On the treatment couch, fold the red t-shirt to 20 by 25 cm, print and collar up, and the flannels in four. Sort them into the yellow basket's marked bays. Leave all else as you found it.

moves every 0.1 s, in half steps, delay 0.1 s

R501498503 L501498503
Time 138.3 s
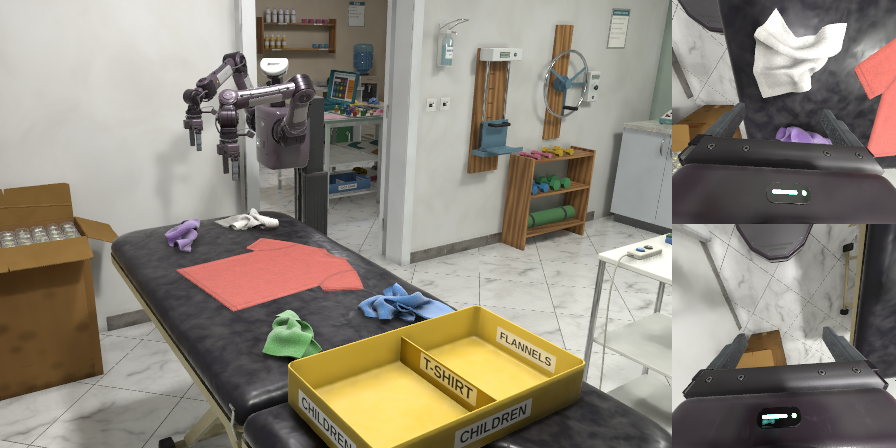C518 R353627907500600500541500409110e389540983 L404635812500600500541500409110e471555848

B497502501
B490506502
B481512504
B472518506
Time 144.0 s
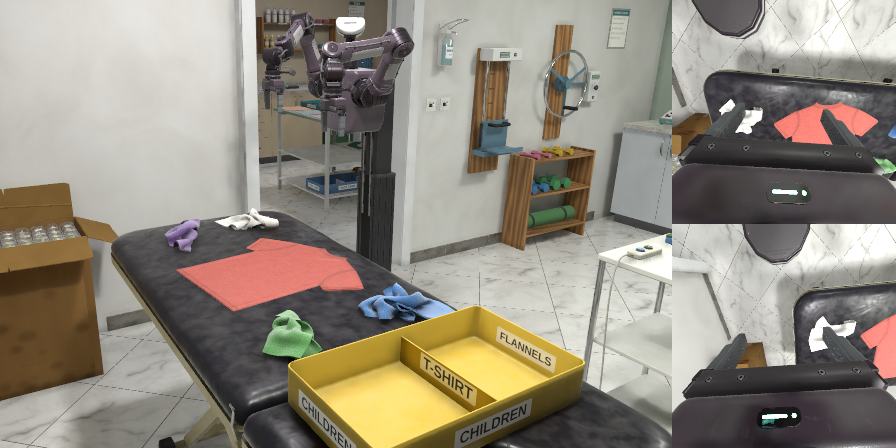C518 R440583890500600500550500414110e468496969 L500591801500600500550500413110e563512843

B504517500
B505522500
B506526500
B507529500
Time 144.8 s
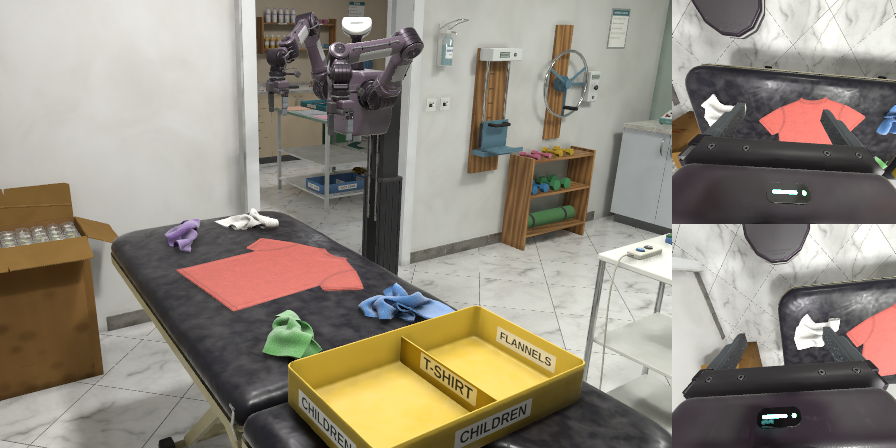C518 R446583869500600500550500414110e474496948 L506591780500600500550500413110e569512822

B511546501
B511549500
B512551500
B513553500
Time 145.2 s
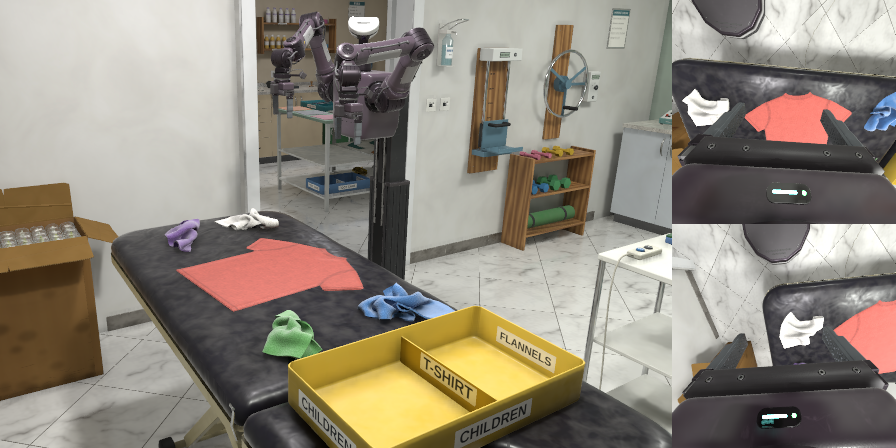C518 R452583849500600500550500414110e480496928 L513591759500600500550500414110e576512802

B513554500
B513556500
B513557501
B513557501
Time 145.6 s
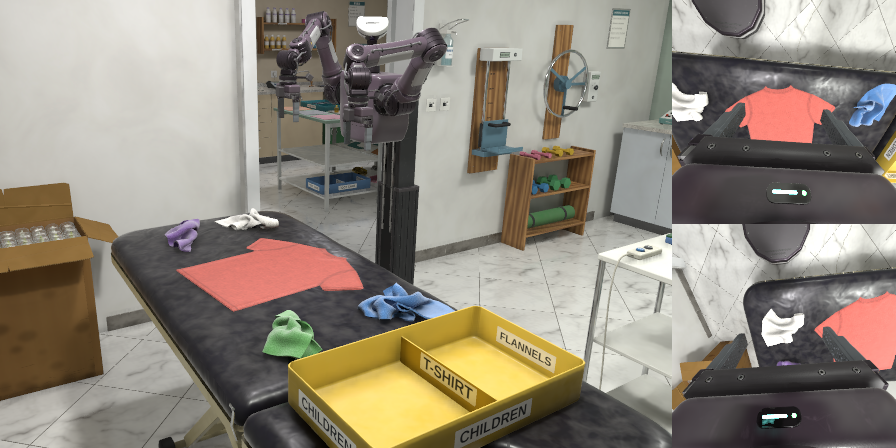C518 R459583825500600500550500414110e487496904 L520591736500600500550500414110e583512778

B513558500
B514558500
B514558500
B513557500
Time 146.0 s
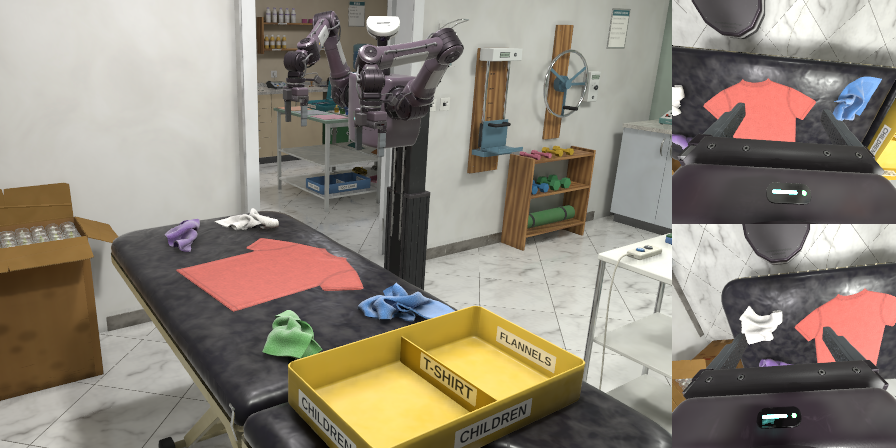C518 R468583800500600500550500414110e495496879 L528591710500600500550500414110e591512753

B513557500
B513555500
R502498505 B513553500
B512552500
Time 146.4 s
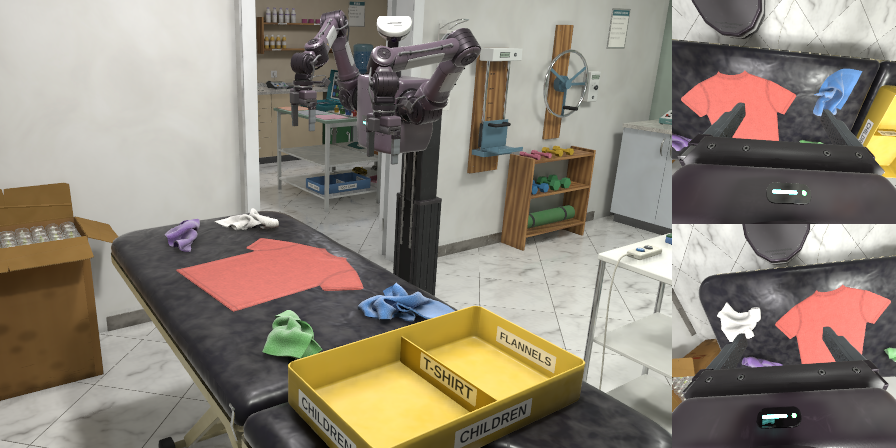C518 R475583775500600500550500414110e503496854 L536591686500600500550500414110e598511728

B511550501
L500498504 B511547501
B511543500
B510540500
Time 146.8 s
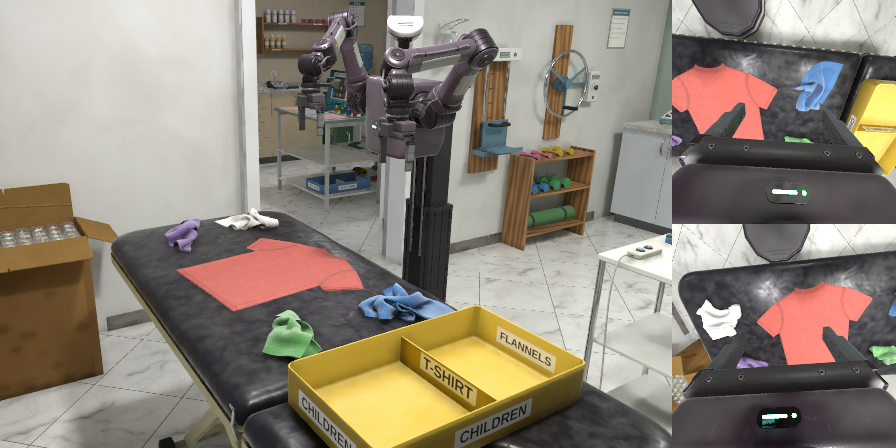C518 R482583753500600500551500414110e509496833 L543591664500600500551500414110e605511707

B508538500
B508534500
B507530500
B506526500
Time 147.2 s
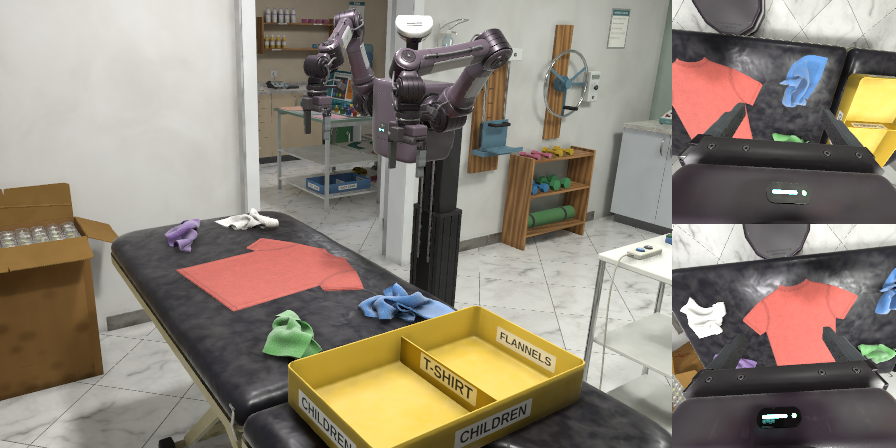C518 R487583737500600500551500414110e514496816 L547591647500600500550500414110e610511690

B505523500
B505519500
B503514500
B502509500
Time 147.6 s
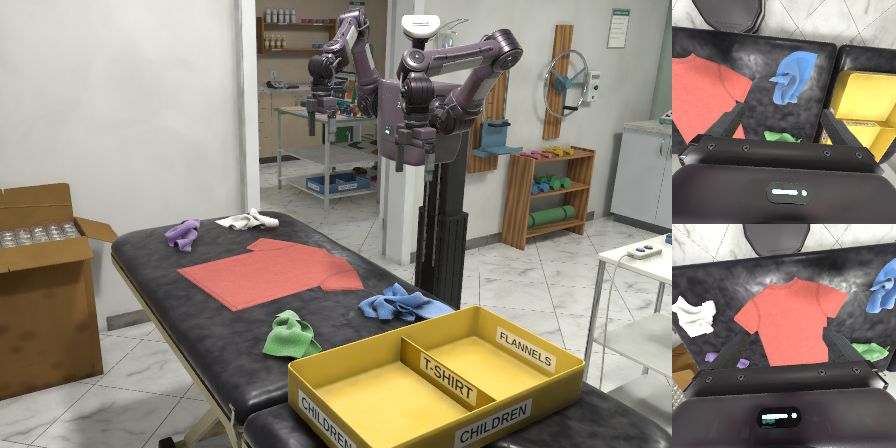C518 R490583726500600500551500414110e517496806 L551591637500600500551500414110e613511680

B501505500
hold
hold
hold
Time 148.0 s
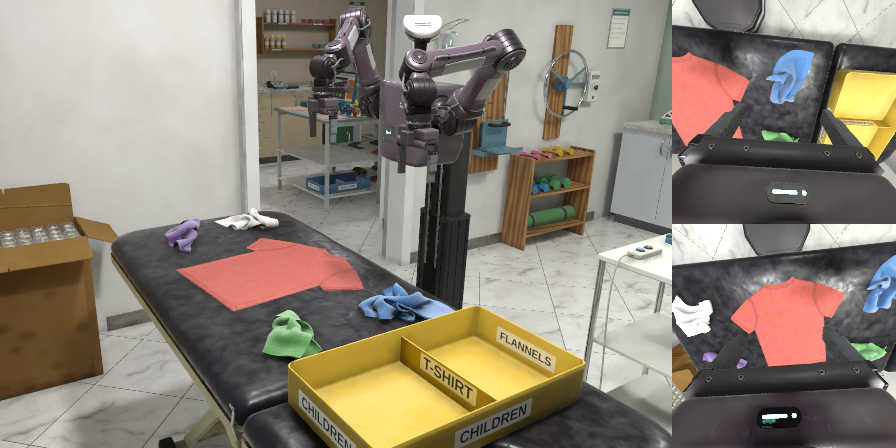C518 R491583724500600500551500414110e518496804 L552591635500600500551500414110e614511677

hold
hold
B502501497
B510503487
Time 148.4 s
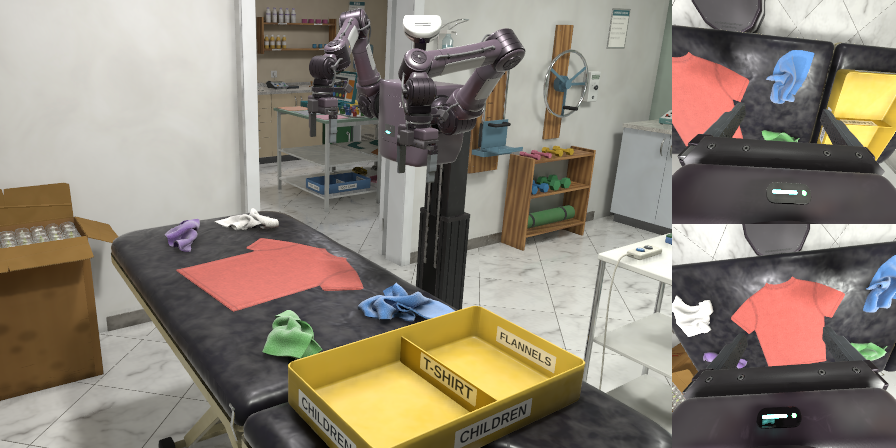C518 R491583724500600500551500414110e518496803 L552591635500600500550500414110e614512677

B521506473
B531508460
B538509450
B542510444
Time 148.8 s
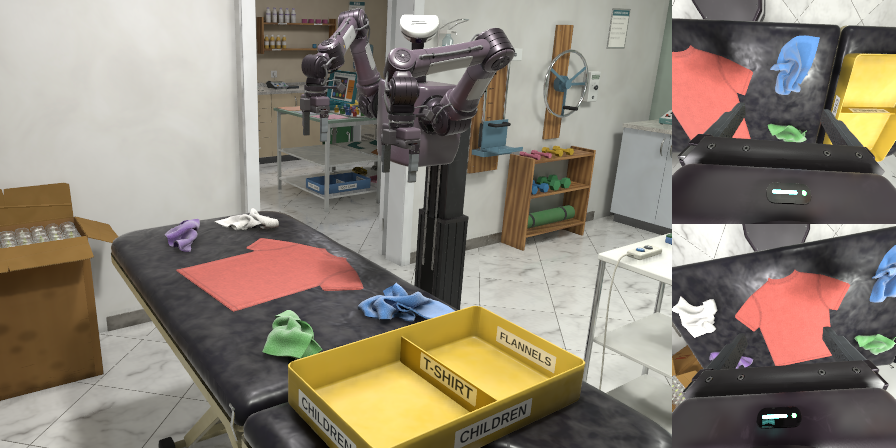C518 R482582726500600500544500410110e514496802 L536591632500600500544500410110e600512669

B543511444
B539510448
B532508457
B523506469
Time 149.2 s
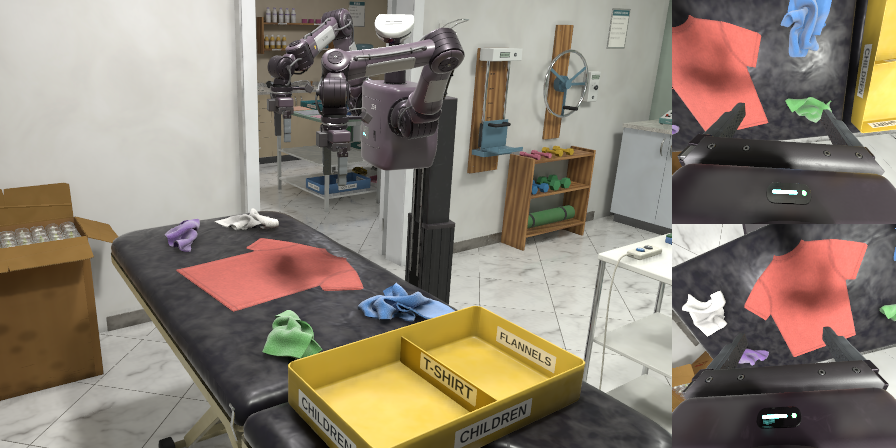C518 R457583730501600500528500404110e504496801 L494592629501600500528500404110e566511656

B512503483
hold
hold
hold
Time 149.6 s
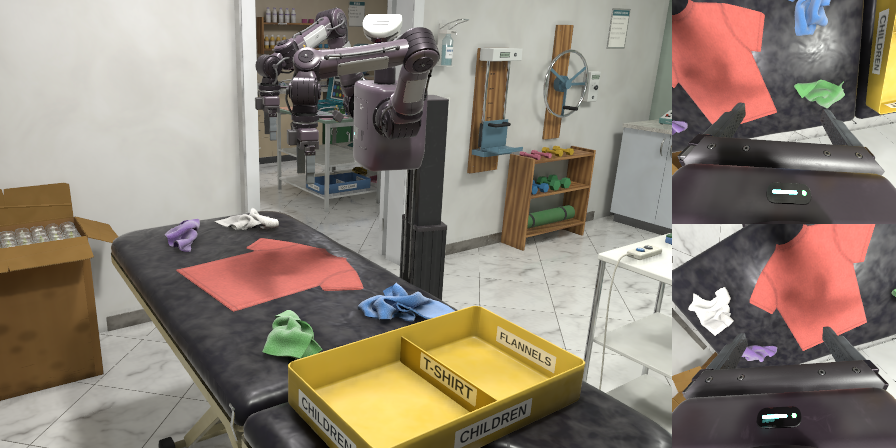C518 R450583734500600500522500402110e501495802 L480591630500600500522500402110e555512652

hold
hold
hold
hold
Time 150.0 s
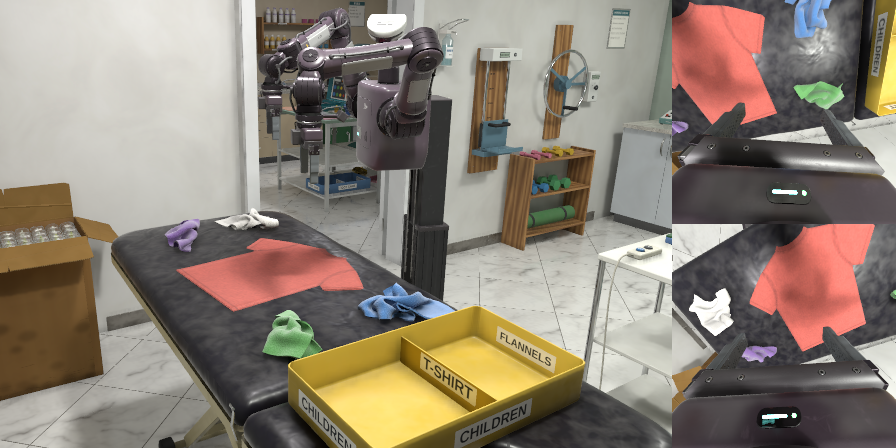C518 R451583734500600500522500403110e500496801 L482591630500600500522500403110e554512652

hold
hold
hold
R501500503
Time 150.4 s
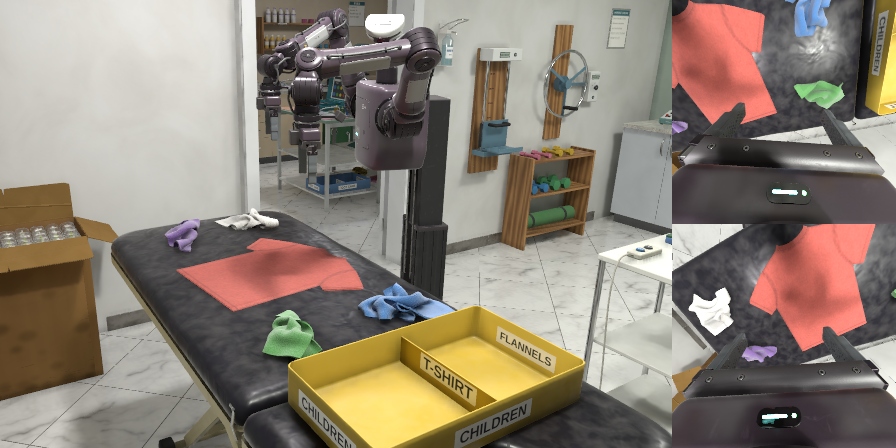C518 R450583734500600500522500403110e500496801 L481591630500600500522500403110e554511652

R501506498
R503512493497502497500
R507520488495502496500
R512528481493502495500
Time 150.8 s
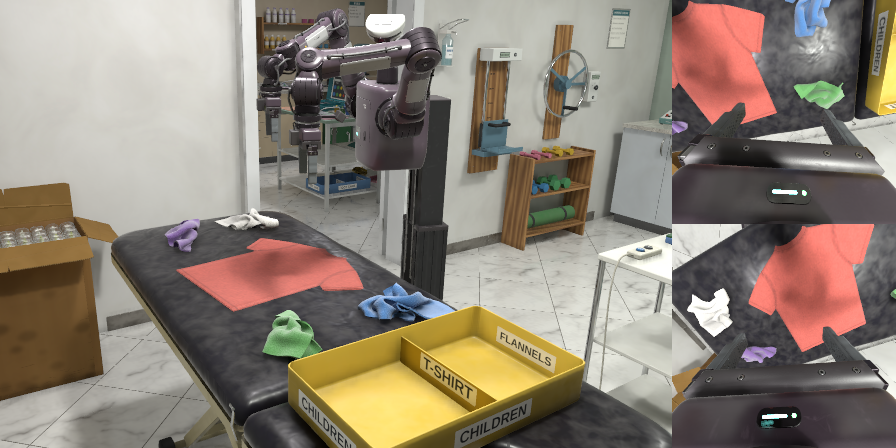C518 R451584733501600500522499402110e499496801 L481591630500600500522500403110e554512652

R519534476492504494500
R522542468489506491500
R526548461485508489500
R531550454484510487500
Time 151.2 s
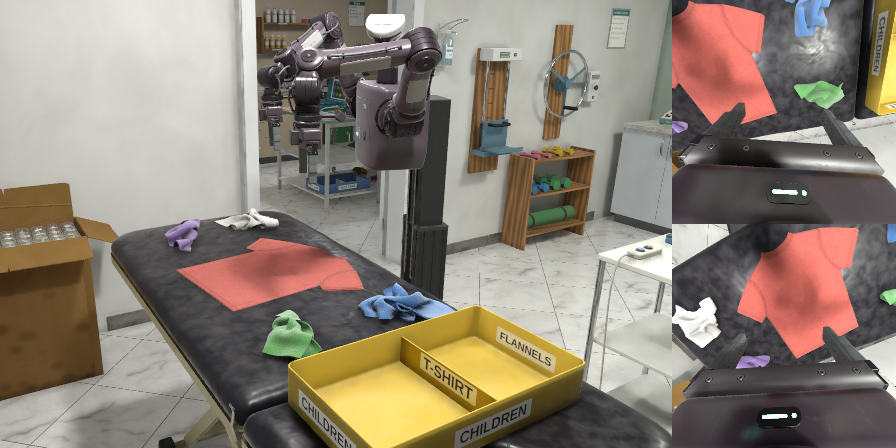C518 R454592726506600493519492402110e492500800 L482591630500600500522500403110e554511652

R538552451483510484500
R547550446481514483500
R553548442478518480500
R557544439477520477500e433564504
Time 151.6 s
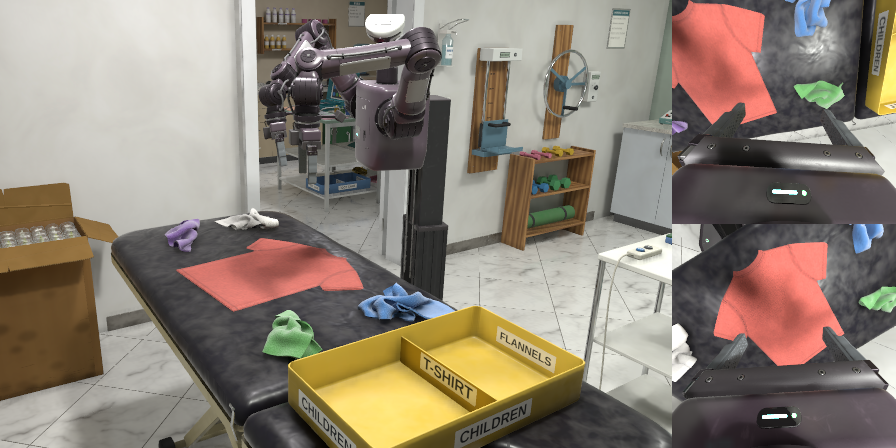C518 R462604715517597480508478403110e480508800 L481591630500600500522500403110e554512652

R557538438477524473500
R558530436477528468500
R559520434476532466500e443582506
R556510435475536463500e446590509
